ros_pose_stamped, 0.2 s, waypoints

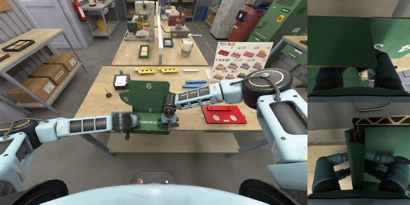R 416 -93 846, 0 -9 -100, 5 99 -9, 6, tips 19 -7 108, 19 16 107, -19 16 107, -19 -7 107. L 430 128 877, 49 -1 -87, 3 100 0, 0, tips 19 6 129, 19 -8 125, -19 -7 125, -19 7 125. Base. Head 0 52. Camera 127 1 1442, 62 0 -79, 0 -100 0
right_pose: {position: {x: 0.4160, y: -0.0927, z: 0.8460}, orientation: {x: -0.026, y: -0.999, z: 0.045, w: 0.000}}
right_gripper: {position: 0.0063}
right_thumb: {thumb_x: 0.0186, thumb_y: -0.0067, thumb_z: 0.1075}
right_index: {index_x: 0.0186, index_y: 0.0158, index_z: 0.1072}
right_middle: {middle_x: -0.0186, middle_y: 0.0160, middle_z: 0.1070}
right_ring: {ring_x: -0.0186, ring_y: -0.0069, ring_z: 0.1068}
left_pose: {position: {x: 0.4301, y: 0.1281, z: 0.8772}, orientation: {x: 0.013, y: 0.968, z: -0.002, w: 0.252}}
left_gripper: {position: 0.0000}
left_thumb: {thumb_x: 0.0186, thumb_y: 0.0061, thumb_z: 0.1293}
left_index: {index_x: 0.0186, index_y: -0.0080, index_z: 0.1248}
left_middle: {middle_x: -0.0186, middle_y: -0.0069, middle_z: 0.1253}
left_ring: {ring_x: -0.0186, ring_y: 0.0074, ring_z: 0.1249}
base: {forward: 0.0000, left: 0.0000, turn_left: 0.000}
head: {pan: -0.002, tilt: 0.902}

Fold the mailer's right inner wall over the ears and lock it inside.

right_pose: {position: {x: 0.4156, y: -0.0951, z: 0.8338}, orientation: {x: -0.026, y: -0.999, z: 0.045, w: 0.002}}
right_gripper: {position: 0.0044}
right_thumb: {thumb_x: 0.0186, thumb_y: -0.0066, thumb_z: 0.1077}
right_index: {index_x: 0.0186, index_y: 0.0144, index_z: 0.1068}
right_middle: {middle_x: -0.0186, middle_y: 0.0147, middle_z: 0.1069}
right_ring: {ring_x: -0.0186, ring_y: -0.0059, ring_z: 0.1068}
left_pose: {position: {x: 0.4301, y: 0.1280, z: 0.8734}, orientation: {x: 0.013, y: 0.969, z: -0.002, w: 0.248}}
left_thumb: {thumb_x: 0.0189, thumb_y: -0.0026, thumb_z: 0.1252}
left_index: {index_x: 0.0186, index_y: -0.0003, index_z: 0.1212}
left_middle: {middle_x: -0.0186, middle_y: 0.0014, middle_z: 0.1209}
left_ring: {ring_x: -0.0186, ring_y: -0.0004, ring_z: 0.1211}
base: {forward: 0.0002, left: 0.0000, turn_left: 0.000}
head: {pan: -0.003, tilt: 0.902}
